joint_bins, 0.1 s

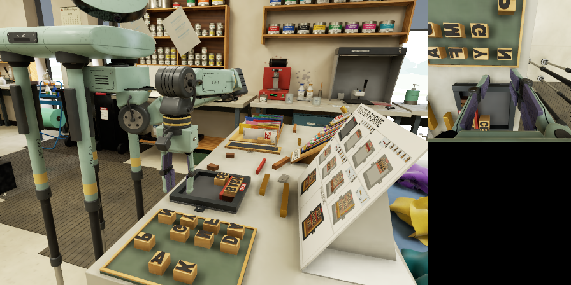R joints -18 109 77 116 68 93 -11, 526 -284 78, 0 1 -100, -100 -1 0, 41. Torso joints 619. Base. Camera 787 -818 365, -29 91 -29, 95 31 2

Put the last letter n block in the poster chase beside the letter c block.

135 128 131 124 129 127 126 88 128 128 128 128
